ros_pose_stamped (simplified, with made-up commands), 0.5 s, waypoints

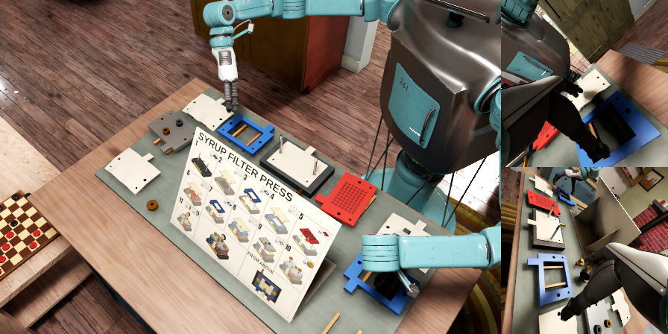R 618 -229 166, 0 0 -100, 30 95 0, 96, tips 15 -12 123, 21 106 124, 4 106 125. L 446 373 77, 0 0 -100, 89 45 0, 96, tips 15 18 120, 21 -112 121, 4 -113 122. Base. Camera 885 659 1012, -20 -58 -79, -93 37 -3
right_pose: {position: {x: 0.6181, y: -0.2293, z: 0.1658}, orientation: {x: -0.153, y: -0.988, z: 0.000, w: 0.001}}
right_gripper: {position: 0.0960}
right_thumb: {thumb_x: 0.0150, thumb_y: -0.0120, thumb_z: 0.1231}
right_index: {index_x: 0.0212, index_y: 0.1056, index_z: 0.1243}
right_middle: {middle_x: 0.0041, middle_y: 0.1063, middle_z: 0.1253}
left_pose: {position: {x: 0.4458, y: 0.3727, z: 0.0772}, orientation: {x: -0.524, y: -0.852, z: -0.001, w: 0.000}}
left_gripper: {position: 0.0960}
left_thumb: {thumb_x: 0.0154, thumb_y: 0.0176, thumb_z: 0.1197}
left_index: {index_x: 0.0214, index_y: -0.1116, index_z: 0.1212}
left_middle: {middle_x: 0.0040, middle_y: -0.1126, middle_z: 0.1222}
base: {forward: 0.0000, left: 0.0000, turn_left: 0.000}

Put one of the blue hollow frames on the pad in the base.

right_pose: {position: {x: 0.6180, y: -0.2290, z: 0.1659}, orientation: {x: -0.153, y: -0.988, z: 0.000, w: 0.001}}
left_pose: {position: {x: 0.4735, y: 0.3845, z: 0.0445}, orientation: {x: -0.524, y: -0.852, z: -0.001, w: 0.000}}
left_thumb: {thumb_x: 0.0153, thumb_y: 0.0177, thumb_z: 0.1196}
left_index: {index_x: 0.0214, index_y: -0.1112, index_z: 0.1215}
base: {forward: -0.0001, left: 0.0000, turn_left: 0.000}
